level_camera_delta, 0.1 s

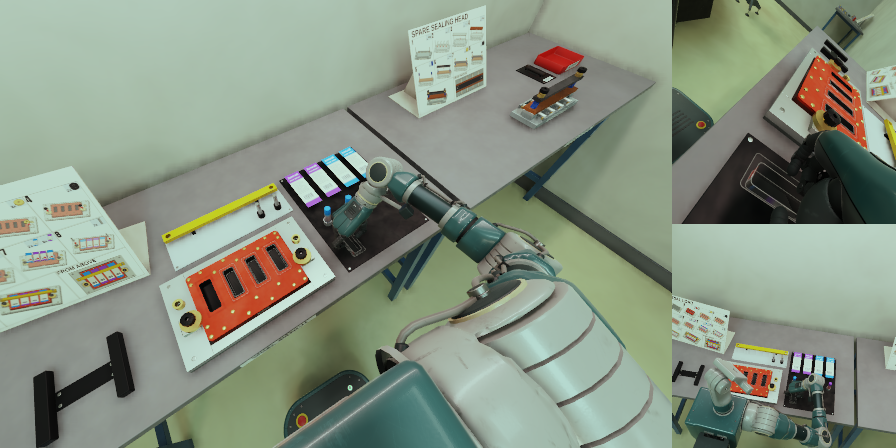R 36 642 369, 0 100 -1, -82 0 -58, 20, tips 16 22 106, 17 71 107, 6 44 71, -9 40 64, -21 39 57. Base. Head -30 56. Camera 1541, 0 83 56, 100 0 0

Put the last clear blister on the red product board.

R500500500500500500497t500503500i500497500m500500497r500500497l501501498 B500500500 E501499
